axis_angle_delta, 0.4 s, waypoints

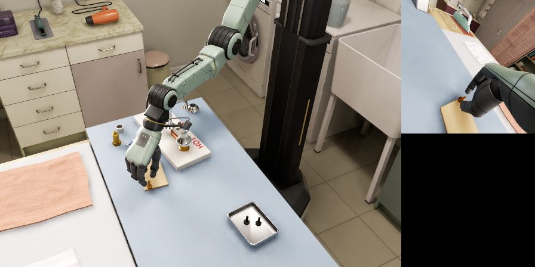R 752 362 52, 0 0 -100, 88 48 0, 11, tips 19 35 148, 21 77 150, 8 52 90, -14 48 79. Base. Camera 1003 1190 957, -36 -67 -65, -88 47 0

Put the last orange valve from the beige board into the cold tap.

position: 0.1 0.1 -1.1; rotation: -0.28 -0.88 0.39 0.1; gripper: 0.2; thumb: 0.0 0.5 0.0; index: 0.1 -0.9 0.0; middle: 0.0 0.0 0.0; ring: 0.0 0.0 0.0
base: 0.0 0.0 0.0
